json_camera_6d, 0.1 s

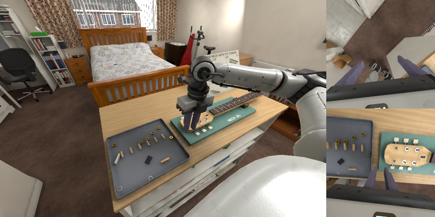R 116 86 494, 0 78 63, 91 -26 32, 26. L -470 176 205, 0 79 62, 17 -61 77, 128. Base. Camera 467, 0 -78 -62
{"right": {"position": [0.116, 0.086, 0.494], "rotation": [-0.414, -0.568, 0.711, 0.910, -0.261, 0.321], "gripper": 0.026}, "left": {"position": [-0.470, 0.176, 0.205], "rotation": [-0.985, -0.103, 0.136, 0.171, -0.609, 0.774], "gripper": 0.128}, "base": [0.000, 0.000, 0.000]}

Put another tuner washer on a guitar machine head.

{"right": {"position": [0.075, 0.109, 0.464], "rotation": [-0.427, -0.564, 0.707, 0.904, -0.264, 0.336], "gripper": 0.026}, "left": {"position": [-0.470, 0.176, 0.205], "rotation": [-0.985, -0.103, 0.136, 0.171, -0.610, 0.774], "gripper": 0.128}, "base": [0.000, 0.000, 0.000]}
